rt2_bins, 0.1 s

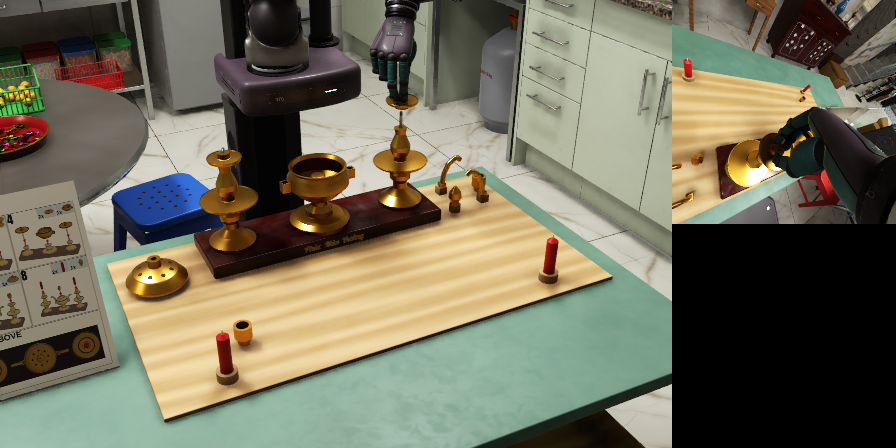R 413 131 273, 1 0 -100, 77 -64 0, 12, tips 15 32 125, 24 61 126, 6 57 125, -10 43 56, -22 42 51. Base. Camera 1680 -517 809, -80 32 -50, 39 92 -3

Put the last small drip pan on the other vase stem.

0 128 127 127 128 125 128 255 128 128 128 128 128 128 128 128 128 128 128 128 128 128 128 128 128 128
